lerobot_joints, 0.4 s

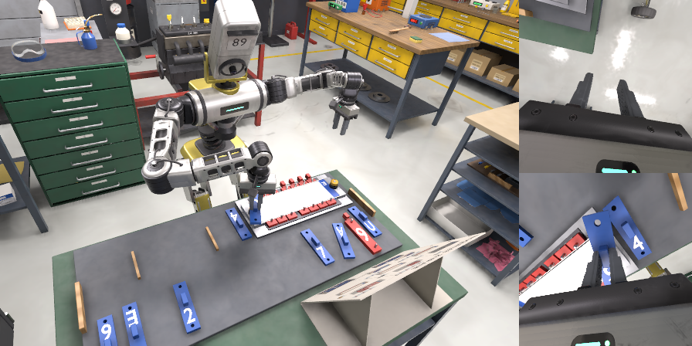R joints 82 30 -76 104 -94 101 102, 420 -90 104, 0 -1 -100, -49 -87 0, 13. L joints 117 97 -92 125 102 -112 -64, 274 400 184, 0 0 -100, -100 9 0, 40. Torso joints 386. Base. Camera 1034 -527 860, -63 45 -63, 54 84 7
{"right_j1.pos": 82.5, "right_j2.pos": 29.8, "right_j3.pos": -76.5, "right_j4.pos": 103.7, "right_j5.pos": -94.3, "right_j6.pos": 101.2, "right_j7.pos": 102.4, "right_grip.pos": 12, "left_j1.pos": 116.8, "left_j2.pos": 96.9, "left_j3.pos": -92.0, "left_j4.pos": 125.3, "left_j5.pos": 102.4, "left_j6.pos": -111.8, "left_j7.pos": -64.2, "left_grip.pos": 37, "t1.pos": 386.0, "forward.pos": 0.0, "left.pos": 0.0, "turn_left.pos": 0.0}

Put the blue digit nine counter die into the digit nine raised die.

{"right_j1.pos": 82.5, "right_j2.pos": 29.9, "right_j3.pos": -76.5, "right_j4.pos": 103.9, "right_j5.pos": -94.3, "right_j6.pos": 101.2, "right_j7.pos": 102.4, "right_grip.pos": 0, "left_j1.pos": 116.8, "left_j2.pos": 96.9, "left_j3.pos": -92.0, "left_j4.pos": 125.3, "left_j5.pos": 102.4, "left_j6.pos": -111.8, "left_j7.pos": -64.2, "left_grip.pos": 37, "t1.pos": 386.0, "forward.pos": 0.0, "left.pos": 0.0, "turn_left.pos": 13.2}
